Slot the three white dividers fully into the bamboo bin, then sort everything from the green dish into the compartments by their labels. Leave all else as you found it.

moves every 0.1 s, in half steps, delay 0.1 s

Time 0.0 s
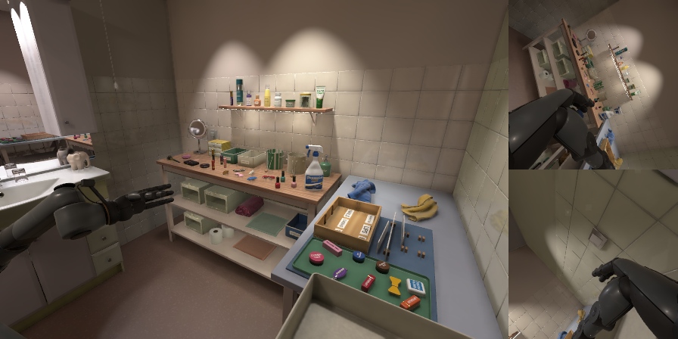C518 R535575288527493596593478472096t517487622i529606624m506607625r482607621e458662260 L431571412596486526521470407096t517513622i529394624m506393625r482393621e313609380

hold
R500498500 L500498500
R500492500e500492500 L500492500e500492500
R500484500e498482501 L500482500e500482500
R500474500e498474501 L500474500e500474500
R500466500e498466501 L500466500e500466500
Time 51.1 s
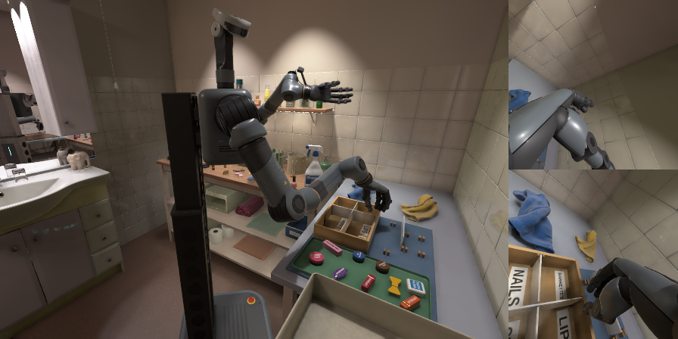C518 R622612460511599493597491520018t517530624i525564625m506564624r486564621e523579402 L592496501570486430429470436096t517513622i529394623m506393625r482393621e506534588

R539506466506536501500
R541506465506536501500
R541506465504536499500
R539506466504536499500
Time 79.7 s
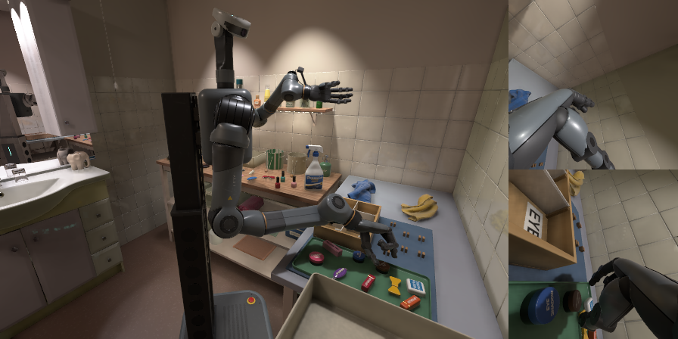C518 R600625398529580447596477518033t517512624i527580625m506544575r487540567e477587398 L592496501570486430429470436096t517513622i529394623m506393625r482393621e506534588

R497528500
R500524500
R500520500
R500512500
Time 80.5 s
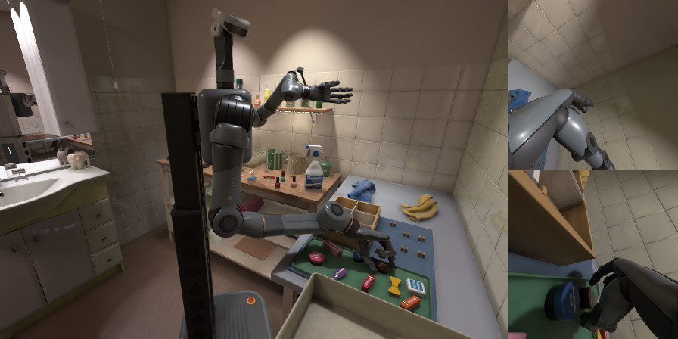C518 R600630398528579446596477517032t515513623i527580625m506544575r487540567e477587400 L592496501570486430429470436096t517513622i529394623m506393625r482393621e506534588

hold
Rt501505500i499495500
Rt502504500i500495500
Rt502504500i500495500
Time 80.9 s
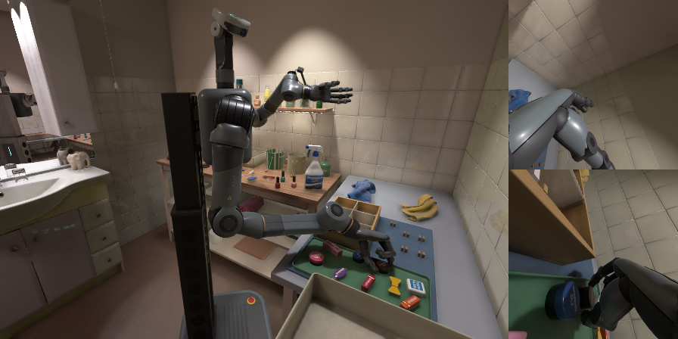C518 R600630398528579446596477517024t515518623i526573625m506544575r487540567e477587400 L592496501570486430429470436096t517513622i529394623m506393625r482393621e506534588

Rt501504500i499495500
R500502500t501504500i499495500
Rt502501500i500497499
Rt502507499i499492498m500500498r500500498
Rt502513497i499487496m500500497r500500497
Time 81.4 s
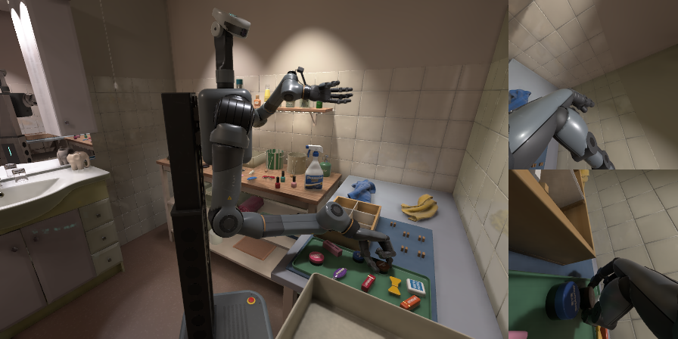C518 R600630398528579446596477517021t515520623i526570625m506544575r487540567e477587400 L592496501570486430429470436096t517513622i529394623m506393625r482393621e506534588

Rt503516497i499485496m500500497
R500496500t503514498i499487497m500500497r500500497
R500474500t502508499i499492498m500500497r500500497
R500446500500498500500t502507499i499493498m500500497r500500497
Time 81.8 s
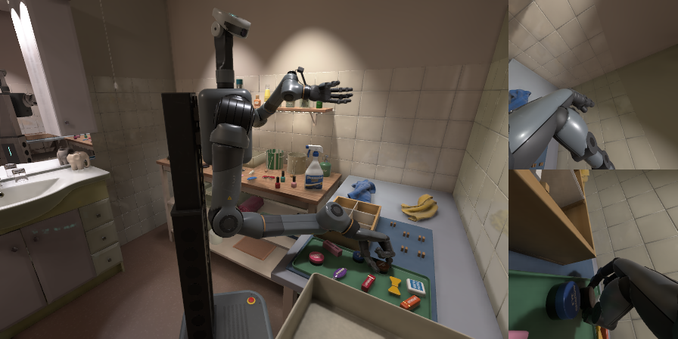C518 R600629398528580446596477517019t515521623i525569625m506544571r487541563e477587400 L592496501570486430429470436096t517513622i529394623m506393625r482393621e506534588

R499420506503492500500m500500497r500500497e498494474
R498410514504488502500t502507499m500500497r500500497e502492466
R496428548507486502500i499493499m500500497e507498482
R495456584507484502500e510504507
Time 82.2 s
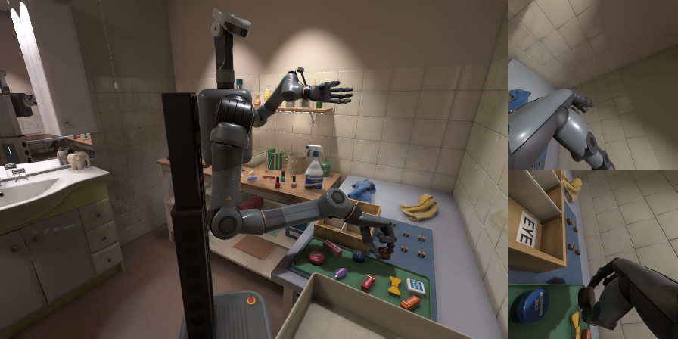C518 R600613401531581450595477522020t516520623i526569625m506544567r487541559e477586395 L592496501570486430429470436096t517513622i529394623m506393625r482393621e506534588

R495476604507482502500t501507499m500501498r500501499
R496488608506484505500
R496498598505486504500
R497504580507488502500e517502510
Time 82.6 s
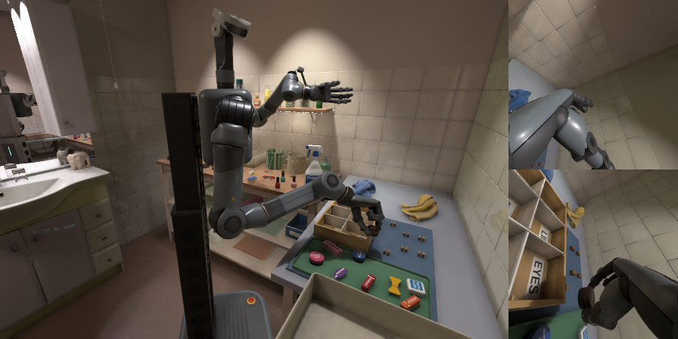C518 R599608423534584458592479533020t516521623i526569625m506545565r487541558e480587400 L592496501570486430429470436096t517513622i529394623m506393625r482393621e506534588

R498512551507488502500e511498492
R498516527504490502500t501508499i499492498m500500499r500501499e504498489
R497512510503494500500t501507499i499493498
R500504503
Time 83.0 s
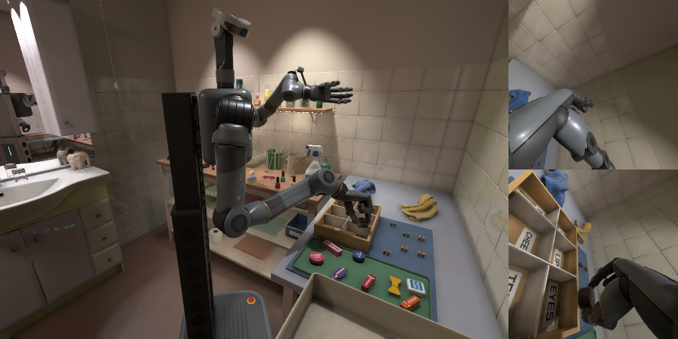C518 R598611433536586463590479539020t516521623i526569625m506545565r487542558e482587399 L592496501570486430429470436096t517513622i529394623m506393625r482393621e506534588

hold
hold
hold
R502520499
R502542499501500502500
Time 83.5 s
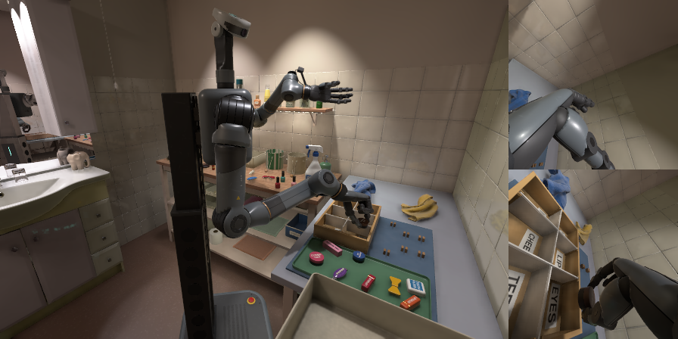C518 R598611433537586464589478539020t516520623i526569625m506545564r486543557e482587399 L592496501570486430429470436096t517513622i529394623m506393625r482393621e506534588

R500556500
R500558500
R500552500
R500540500
